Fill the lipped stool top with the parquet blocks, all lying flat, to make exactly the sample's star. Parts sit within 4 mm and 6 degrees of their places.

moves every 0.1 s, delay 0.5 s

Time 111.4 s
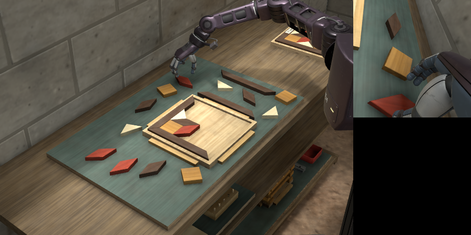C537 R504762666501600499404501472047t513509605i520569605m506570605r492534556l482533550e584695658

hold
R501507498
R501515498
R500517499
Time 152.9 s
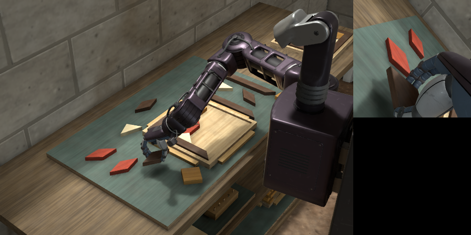C537 R484760549500600500408500539035t513514605i520561605m505561606r492534549l482534544e549692587

R538505535501483500500r500501499
R533506530501485500500e548504499
R525507522501489500500e534506497
R517507515500492500500e521506497
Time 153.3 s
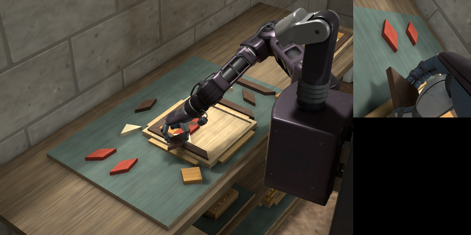C537 R502758565499600499401499513035t512514605i520561605m506561606r491535548l482535543e578689597

R509505507500495500500e510503498
R504503502
hold
R500500498501500499500
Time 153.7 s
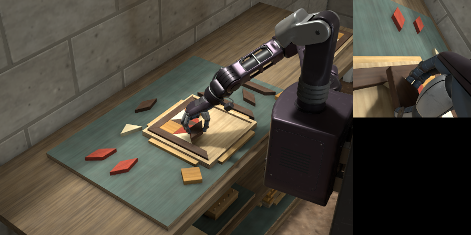C537 R515761579499600500400499492035t512514605i520561605m506561606r491536547l482535543e598690596

R500500497
hold
hold
hold
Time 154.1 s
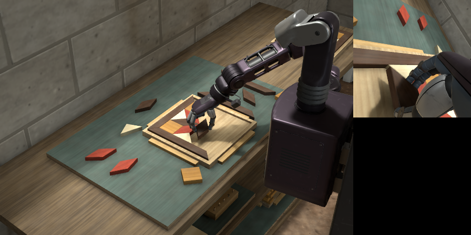C537 R518762581499600499401499488035t512514605i520561605m506561606r491536547l482535543e601690596

R500506497
R500511496
R500512497500501500500
R500511497
R500508498
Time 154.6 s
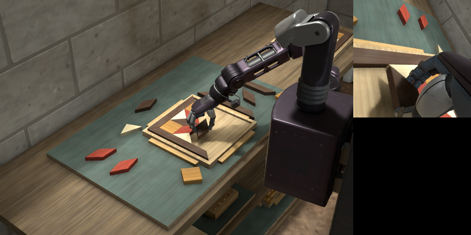C537 R518762581500600500401500488035t512514605i520561605m506561606r491536547l482535543e600690596

R501505498
R501503498500500500500
hold
R500501498
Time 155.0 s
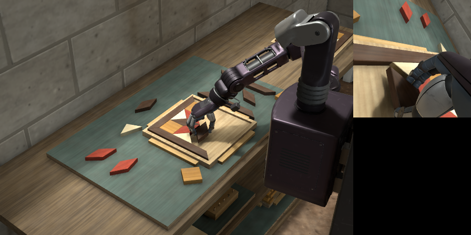C537 R517765581500600500401500488035t512514605i520561605m506561606r491536547l482535543e599691596

R500500498
hold
hold
Rt501507499i500497499m500497499
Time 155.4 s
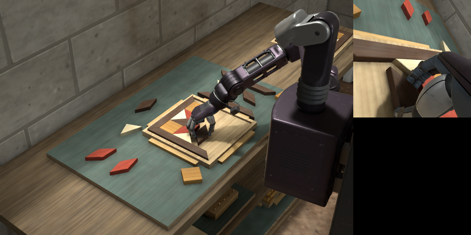C537 R517768581500600500401500489035t512514605i520561605m506561606r491536547l482535543e598692596

Rt500501500i500499500m500499500
Rt500498500i500502500m500502500
Rt500496500i500504500m500504500
Rt500496500i500507500m500507500r500500501l500500501
Ri500505500m500508500r500499504l501498502
Rt500501500r500499503l500499504
Rm499507500r500499505l500499503
R500497498r500499504
R500491498r500499504l500500501
